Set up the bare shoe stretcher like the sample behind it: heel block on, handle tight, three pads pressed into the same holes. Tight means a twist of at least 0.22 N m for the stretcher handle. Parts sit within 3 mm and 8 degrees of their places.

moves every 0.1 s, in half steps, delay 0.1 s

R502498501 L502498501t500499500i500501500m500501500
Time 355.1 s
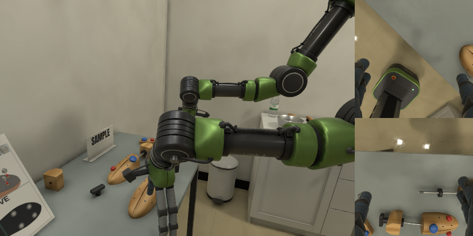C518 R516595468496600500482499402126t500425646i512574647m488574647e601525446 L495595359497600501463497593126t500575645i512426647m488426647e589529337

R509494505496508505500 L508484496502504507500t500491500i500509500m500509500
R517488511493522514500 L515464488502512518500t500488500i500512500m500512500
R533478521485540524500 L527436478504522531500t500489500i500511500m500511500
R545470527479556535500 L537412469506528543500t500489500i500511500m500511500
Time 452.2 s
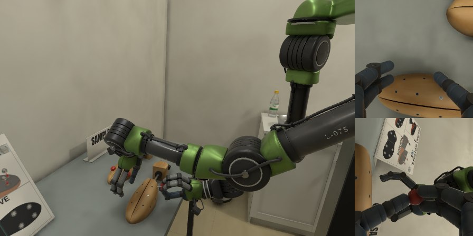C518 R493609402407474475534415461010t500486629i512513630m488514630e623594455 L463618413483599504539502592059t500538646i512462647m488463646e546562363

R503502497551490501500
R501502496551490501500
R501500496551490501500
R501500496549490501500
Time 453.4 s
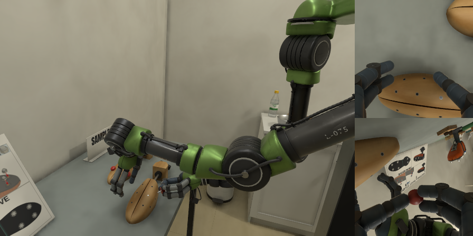C518 R493612400414508450546471416010t500486629i512513630m488514630e625594455 L463618413483599504539502592059t500538646i512462647m488463646e546562363

R499502496549490501500
R499504496549490501500
R499504496551488501500
R501504496551488501500
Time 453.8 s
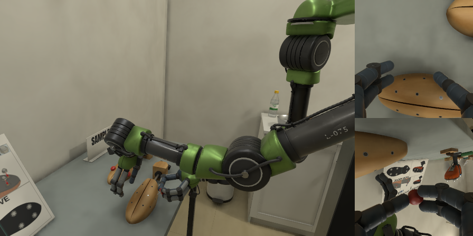C518 R493613399417523449552495415010t500486629i512513630m488514630e624594454 L463618413483599504539502592059t500538646i512462647m488463646e546562363

R501504496551488501500
R501504496549488501500
R499504496549488501500
R499504496549488501500
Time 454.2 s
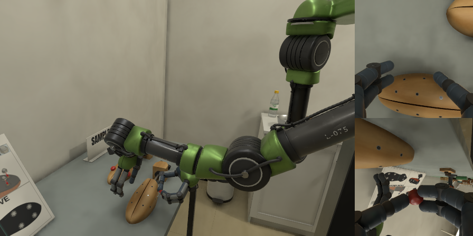C518 R493614399420535451557516419010t500486629i512513630m488514630e623594454 L463618413483599504539502592059t500538646i512462647m488463646e546562363

R499504496549488501500
R499504496550488503500
R499504496550488503500
R501504496551488501500
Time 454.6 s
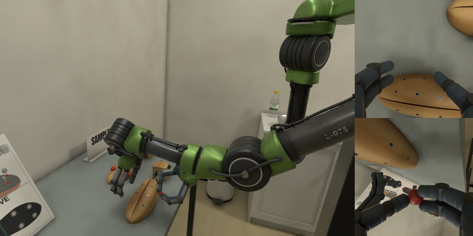C518 R493615398424549458563540433010t500486629i512513630m488514630e621594453 L463618413483599504539502592059t500538646i512462647m488463646e546562363

R501504496549488501500
R501504496549488501500
R499504496548488503500
R499504496550488503500
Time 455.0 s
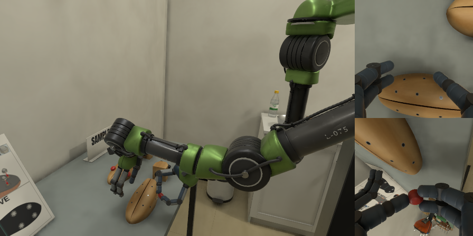C518 R493617398426559469566557451010t500486629i512513630m488514630e619595452 L463618413483599504539502592059t500538646i512462647m488463646e546562363

R501504496550488503500
R501504496551488501500
R501504496549488501500
R501504496549488501500
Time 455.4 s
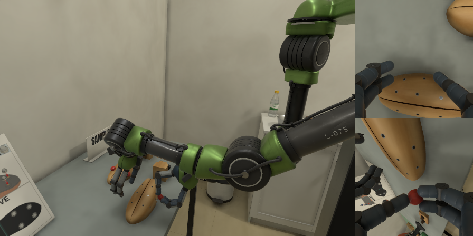C518 R492618398427566481568569474010t500486629i512513630m488514630e617595451 L463618413483599504539502592059t500538646i512462647m488463646e546562363

R501506496548488503500
R501506496550488503500
R501506496546488502500
R501502496533492502500
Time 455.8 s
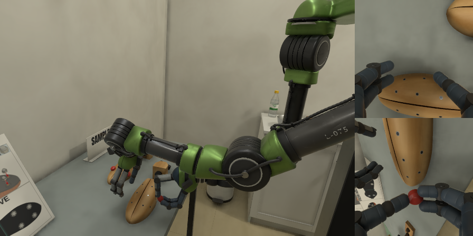C518 R492619398427568495569573499010t500486629i512513630m488514630e615595450 L463618413483599504539502592059t500538646i512462647m488463646e546562363

hold
R503500499
hold
hold
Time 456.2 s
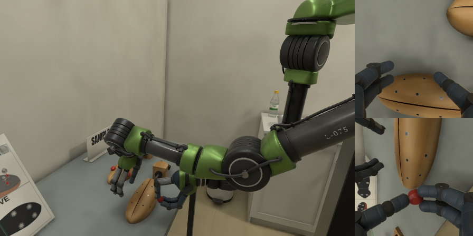C518 R492619397427568503568572512010t500486629i512513630m488514630e614595450 L463618413483599505539502592059t500538646i512462647m488463646e546562363

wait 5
R501502496516496502500
R501504496533492502500
R502506494544490501500
R501506496548490503500
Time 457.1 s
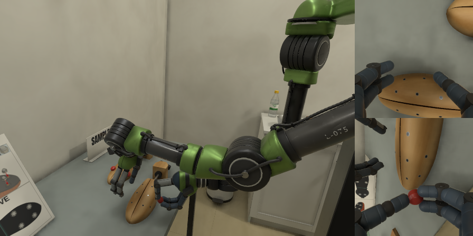C518 R492620397427568507567572518010t500486629i512513630m488514630e614595449 L463618413483599504539502592059t500538646i512462647m488463646e546562363

R501508496549488501500
R501508498551488501500
R501508498551488501500
R501510498551488501500
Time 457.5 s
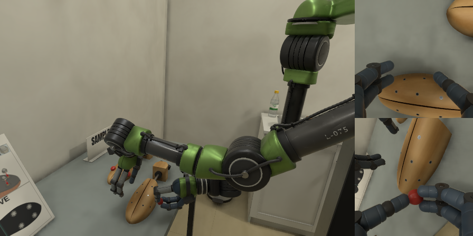C518 R492621397426564519566565538010t500486629i512513630m488514630e612595448 L463618413483599505539502592059t500538646i512462647m488463646e546562363

R499512497549488501500
R498512499549490501500
R496514499549490501500
R496516501549490501500
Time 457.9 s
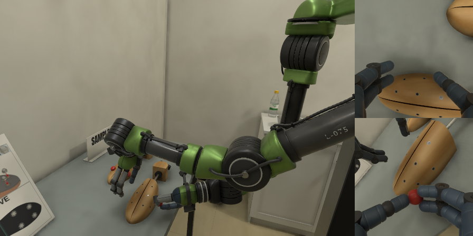C518 R492623397423556532562549562010t500486629i512513630m488514630e610595447 L463618413483599505539502592059t500538646i512462647m488463646e546562363

R496516501549488501500
R494518500547490500500
R496516501540490500500
R496514501534492500500
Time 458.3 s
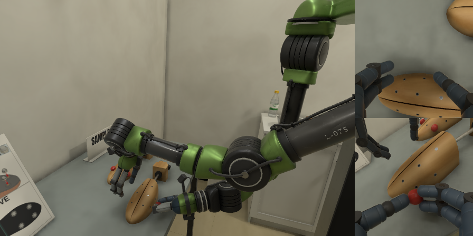C518 R491626398421545542557530576010t500486629i512513630m488514630e609595445 L463618413483599505539502592059t500538646i512462647m488463646e546562363

R497508501
R499504502511498500500
R500500500
hold
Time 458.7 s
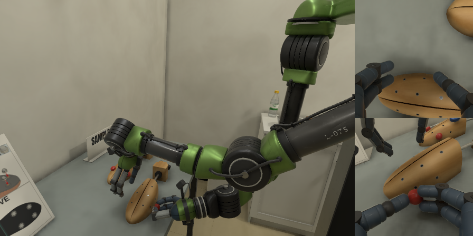C518 R490627398420539546555518582010t500486629i512513630m488514630e608595444 L463618413483599505539502592059t500538646i512462647m488463646e546562363

hold
L505516498500498500500
L508532495499496502500
R499500502493500502500 L513542494
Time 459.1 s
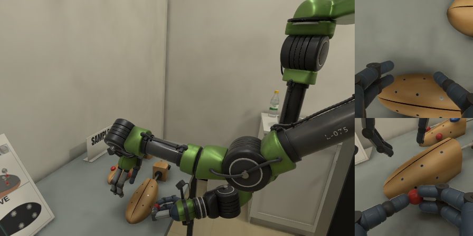C518 R490627398420538546555517582010t500486629i512513630m488514630e608595444 L463619413483599504539502592059t500538646i512462647m488463646e546562363

R496502505486498503500 L513538494500496500500
R495504507482498504500 L513528494
R495504507482498504500 L515522495500498500500
R495504507486500503500
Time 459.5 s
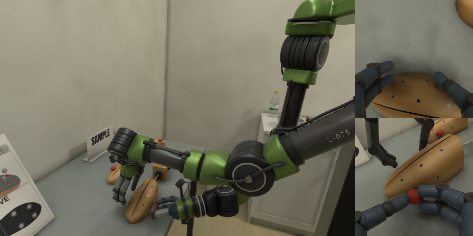C518 R489628399419540542554524581010t500486629i512513630m488514630e608595445 L464626412483599504537503593059t500538646i512462647m488463646e548565362

R494504506
R492504505
R490504505
R489504507
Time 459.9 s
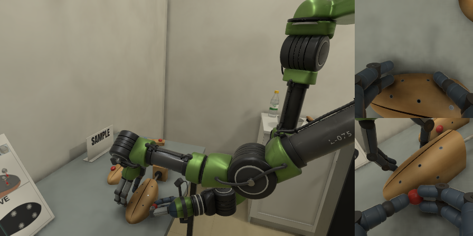C518 R487629400418541540554529579010t500486629i512513630m488514630e608595445 L465627412483598504537503593059t500538646i512462647m488463646e549566362

R489502507
R492502505
hold
hold
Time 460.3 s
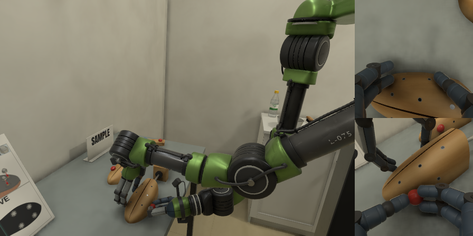C518 R486630400418541540554529579010t500486629i512513630m488514630e608595444 L465627412483598504536503593060t500539646i512462647m488463646e549566362

hold
Rt500513492i500491496m500488493
R497500503t500517489i500487494m500485491
R492500504t500517488i500487493
R489502507t500516490m500484490
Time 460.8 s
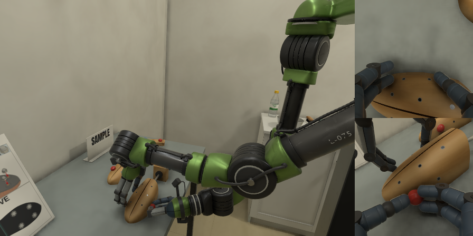C518 R486630400418541540554529579009t500487628i512513630m488514630e607595444 L465627412483598504536503593060t500539646i512462647m488462646e549566362

R487504508t500515491i500486493 Lm500500501
R484504509
hold
Lt500498500
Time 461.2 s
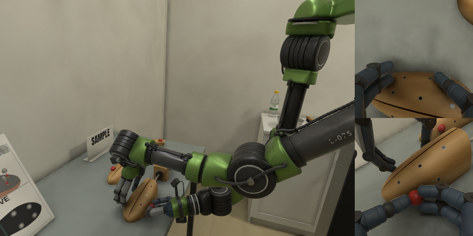C518 R485630401418541540554529579008t500488626i512514629m488514630e607595444 L465626412482598504537503593061t500539646i512462647m488461647e549566362

Lm500502500
Rt500513493 Li500501500
Lt500495499i500504499m500504499
Lt500492499i500506499m500507499
Lt500491499i500506500m500508499
Lt500493499i500503500m500507499
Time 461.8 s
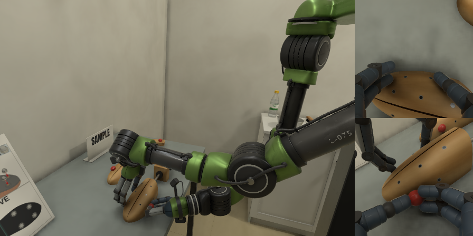C518 R484630401418541540554529579008t500488626i512514629m488514630e607595444 L465626412482598504537503593058t500538645i512465646m488461647e548566362

R491504507 Lt500497499i500499500m500505499
R488504509 Lt500497500i500501500m500506499
R487504508 Li500500501
R486504510t500515490m500486493 Lt500498500m500505500
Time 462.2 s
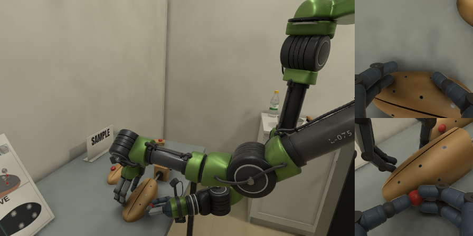C518 R484630401418541540554529579008t500488626i512514629m488514629e607595444 L464626412482598504537503593054t500536645i512468646m488462647e548566362

R486504510 Lt500498500i500499500
Lm500504500
Lt500499500
R488504509 Li500499500
hold
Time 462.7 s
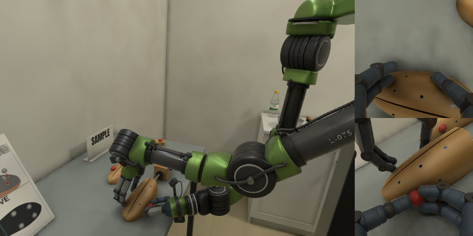C518 R483630401418541540554528579008t500489625i512514629m488514629e606595443 L464626412481598504537503593056t500537646i512467647m488462647e548566362

hold
R488504509
hold
R486504510
R483506511
R481506510
R483506511
R483506511
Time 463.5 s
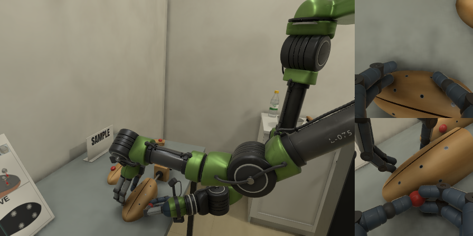C518 R483630401418541540554528579007t500490624i512515628m488514629e606595443 L464626412481598504537503593056t500537646i512467647m488462647e548565362

hold
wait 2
R491504507 L510506497499498497500
R495502502500502500500 L507502498
R495500502500510494500 L505502498
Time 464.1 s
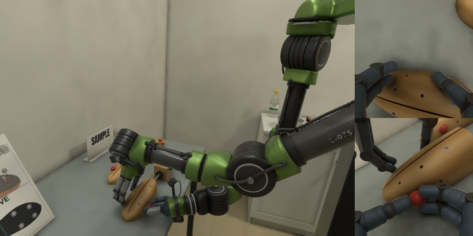C518 R483630401418541540554529579007t500490624i512515628m488514629e606595443 L464626412481598504537503593056t500538646i512467647m488462647e548565362

R494498500500518487500 L505502498501500498500
R492498499502524484500
R491498497502526482500
R492500497503520486500 Lt500501500i500496500m500501500
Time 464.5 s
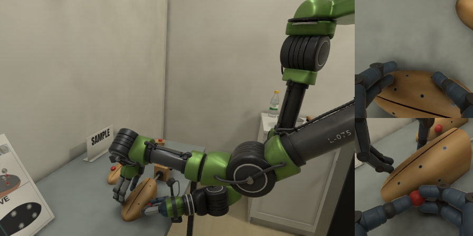C518 R482630401424545547561526575007t500490624i512515629m488514629e603595441 L464625412481598504537503593056t500537646i512467647m488462647e548565362

R494500500501512492500
Lt500498500i500500499m500503500
hold
hold
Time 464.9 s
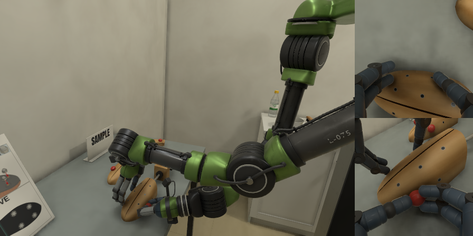C518 R482630401431549554569521569008t500490625i512515629m488514630e599594437 L463625412481598504537503593058t500538646i512464646m488462647e548566362

Lt500501500i500498501m500501500
R500500500t500507496i500492496m500492496
R500498500t500499500i500499500m500499500 Lt500498500i500501501m500503500
R502498501t500499500i500501500m500501500
R503498499t500498500i500502500m500502500
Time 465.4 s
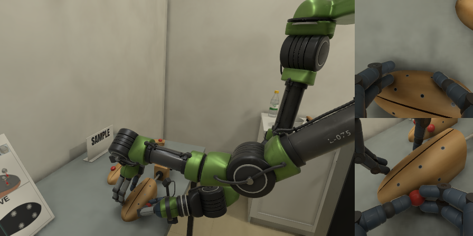C518 R482630401431549554569521569009t500488625i512515629m488514630e599594437 L463625412481598504537503593058t500538646i512464647m488462647e548566362

R506496496t500498499i500503500m500503500 Lt500500499i500498500m500501500
R513494492
R521490489504494508500m500502500 Lt500498500i500501500m500503500
R528486487511484523500t500499500i500501500
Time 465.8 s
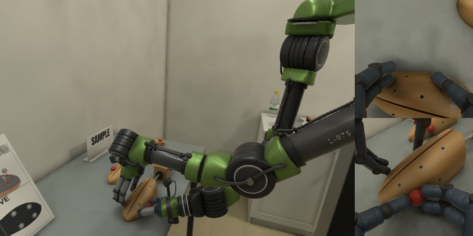C518 R483629401431549554569521569015t500486625i512518629m488518630e599594437 L464626412481598504537503593057t500537645i512464647m488462647e549566362

R528486487513480528500t500499505i500497501m500495500
R521490490m500495500 L504500499
Rt500501503i500496501m500495500
Rt500504501i500496500m500495500
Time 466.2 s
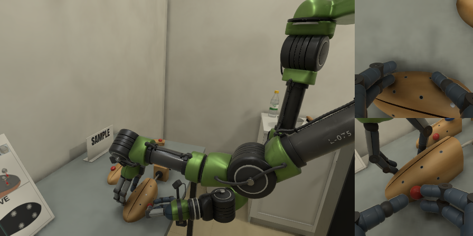C518 R486627399421537550560525576014t500484629i512516630m488514630e604595441 L464626412481598504537503593054t500536645i512466647m488464647e549566362

R503500499501500503500t500505500i500495500m500496500
Ri500495500
Rt500502499i500499499
Rt500505497i500496498m500496498
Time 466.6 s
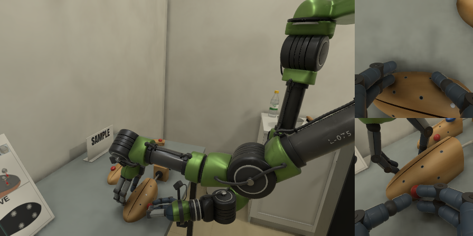C518 R487627398421536550559525577004t500489629i512511630m488510630e604595441 L464626412482598504537503593054t500536646i512466647m488464647e549566362

Rt500500501i500499500m500499500
Rt500499501i500499501
R497500503m500501501
R492502505
R486506510
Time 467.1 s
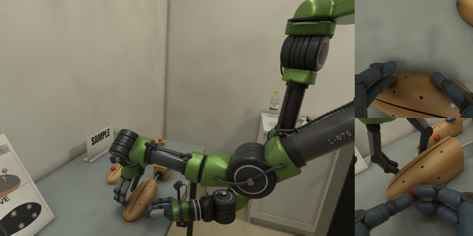C518 R486627399421536550559525577002t500490629i512510630m488509630e604595441 L464626412481598504537503593054t500536646i512466647m488464647e549566362

R483506511
R483508511m500501501
R480508514
R477510515m500503503 Lt500502500i500497500m500500499
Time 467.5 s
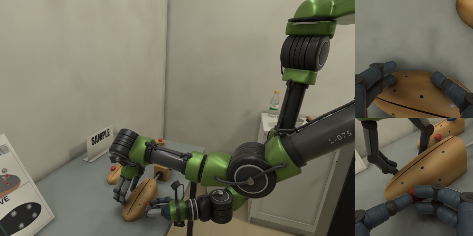C518 R484628400421536550559525577001t500490629i512509629m488507628e603595441 L464626412481598504537503593054t500536646i512466647m488463647e549566362

R475510516m500504505
R476510515i500502503m500505506
R481508512i500503504m500506507
hold
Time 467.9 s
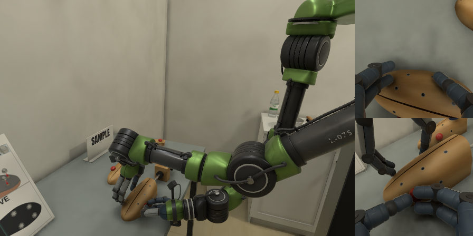C518 R482629401421536549559525577000t500490629i512507628m488507627e602594440 L463625412480598504537503593059t500539646i512464647m488461646e548565362

Ri500504505m500507508
Rt500500501i500505506m500508509 Lt500498499
Rm500509509 Lt500497499i500501499m500503500
Ri500506506m500510509 Lm500504500
R498502506t500492500i500515506m500519509 L507500498t500497500
R517494495498504499500t500489499i500521505m500526508 L503484499
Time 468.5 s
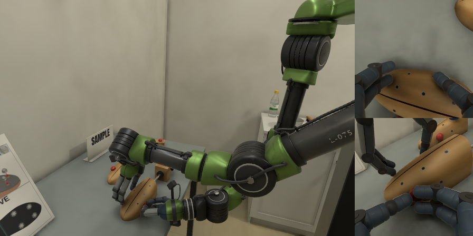C518 R482629401421535549559525577001t500489630i512508629m488507628e602594440 L463625412480598504537504593059t500539645i512465646m488461646e548565362

R534480495492510499500i500522504m500528507 L499468502t500498500m500503500
R546460508478518501500t500495500i500514502m500519503 L494452506i500499500
R549442535461528503500i500499498m500497497 L489442507t500502500i500498500m500499500
R544436573448538502500i500493497m500489495 L489444507
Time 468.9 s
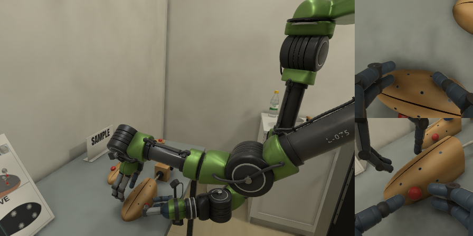C518 R485627401423538551563528573034t500479629i512528634m488532635e604595441 L463622413481598504537503593056t500537645i512465646m488464646e548565362

R530436605437548503500m500489496 L490454505
R519440624435554502500i500496499
R509446633437558503500
R504452636439560503500
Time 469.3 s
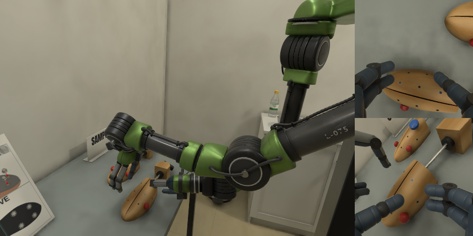C518 R491617415435555553576548543026t500478630i512522631m488522631e609595446 L461614414481598504537503593059t500539645i512463646m488463646e545562363

R501458639444562503500
R497464642447564504500
R492472644450562503500
R490478645454560503500 L503498499
